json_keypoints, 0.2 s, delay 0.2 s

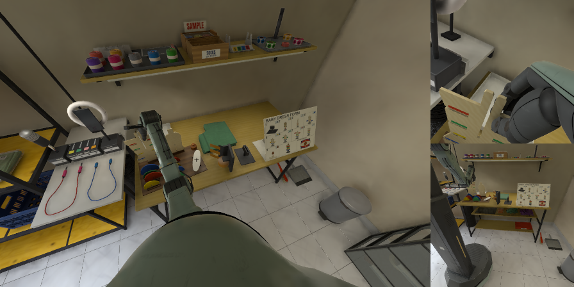R 760 304 1053, -4 30 -95, 97 24 3, 0, tips 20 47 148, 31 65 149, 9 65 149, -13 48 74. Base. Head -10 49. Camera 107 -13 1679, 64 -11 -76, -17 -99 0
{"arm": {"points": [765.0, 268.2, 1167.0, 750.1, 301.5, 1052.2, 769.5, 306.3, 1052.9], "thumb": [20.1, 47.2, 147.8], "index": [31.3, 64.5, 149.5], "middle": [9.3, 64.8, 149.1], "ring": [-13.5, 48.3, 73.7]}, "base": [0.0, 0.0, 0.000], "head": [-0.173, 0.859]}

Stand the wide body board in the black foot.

{"arm": {"points": [765.7, 267.8, 1204.7, 749.7, 301.1, 1090.0, 769.5, 306.0, 1090.5], "thumb": [23.5, 77.5, 133.5], "index": [27.3, 49.2, 142.8], "middle": [6.9, 50.4, 141.3], "ring": [-13.5, 49.4, 70.2]}}
